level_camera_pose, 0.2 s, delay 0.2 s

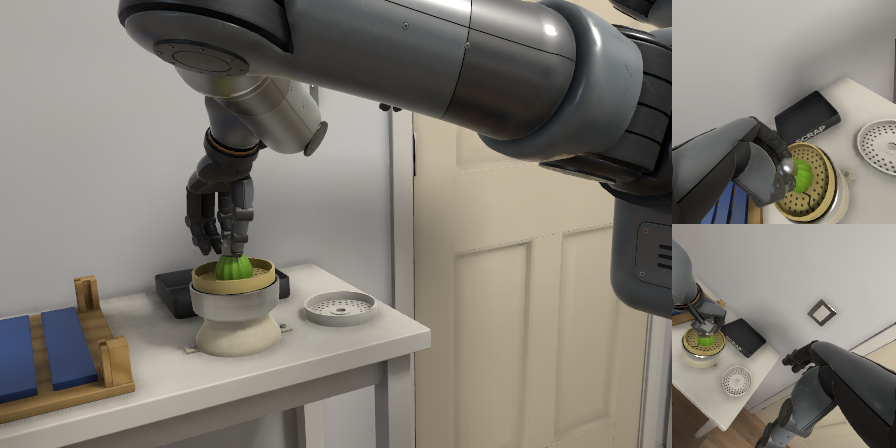R 109 30 830, 0 100 0, -57 0 82, 96, tips 17 -13 122, 29 106 123, 6 107 125, -18 107 121. L -146 207 808, 2 100 0, 59 -1 -81, 18, tips 16 -31 122, 25 -67 125, 6 -64 123, -14 -62 121. Base. Camera 344, -1 22 97, 100 4 0
R527508458500600500443500582096t500500500i500500500m500500500r500500500 L464552452502600500559499419018t500500500i500500500m500500500r500500500 B500500500

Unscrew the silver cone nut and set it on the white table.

L463551453501600500600499493003t508468485i498525491m500509497
